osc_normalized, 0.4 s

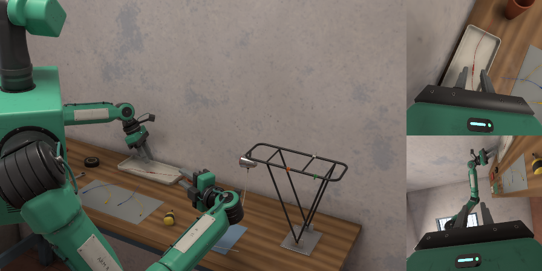R 479 108 1018, -38 92 0, 0 0 -100, 30. L 462 615 830, 40 -24 -88, -51 -86 0, 30. Camera 142 -1233 1796, 26 87 -42, 96 -27 3

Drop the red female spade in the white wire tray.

[0.000, 0.000, 0.000, 0.000, 0.000, 0.000, 0.46, -0.132, 0.084, 0.321, 0.000, 0.000, 0.000, 0.45]
